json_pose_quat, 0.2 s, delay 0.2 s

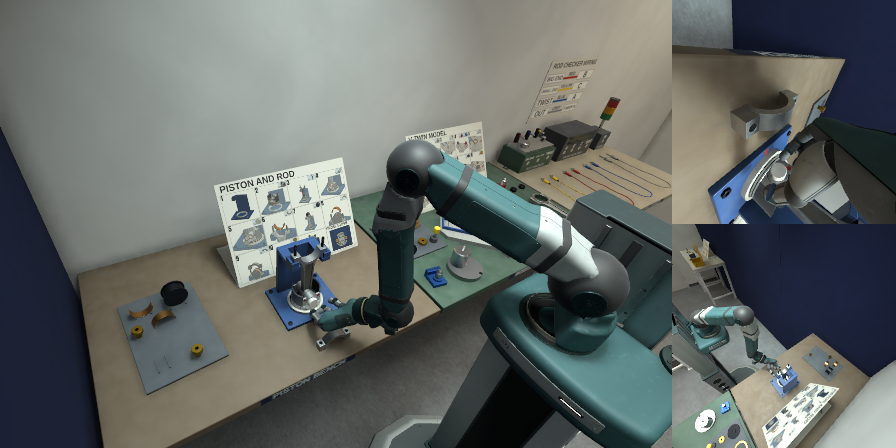R 296 -413 49, -13 -89 -44, 97 -1 -26, 25, tips 14 18 125, 15 73 126, 6 43 74. Base. Camera 690 140 856, -47 -64 -61, -85 52 10
{"arm": {"position": [0.296, -0.413, 0.049], "rotation": [0.283, 0.556, 0.642, -0.445], "gripper": 0.025, "thumb": [0.014, 0.018, 0.125], "index": [0.015, 0.073, 0.126], "middle": [0.006, 0.043, 0.074]}, "base": [0.000, 0.000, 0.000]}

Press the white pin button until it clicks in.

{"arm": {"position": [0.288, -0.409, 0.052], "rotation": [0.299, 0.585, 0.617, -0.432], "gripper": 0.021, "thumb": [0.015, 0.022, 0.124], "index": [0.015, 0.071, 0.125], "middle": [0.006, 0.044, 0.075]}}
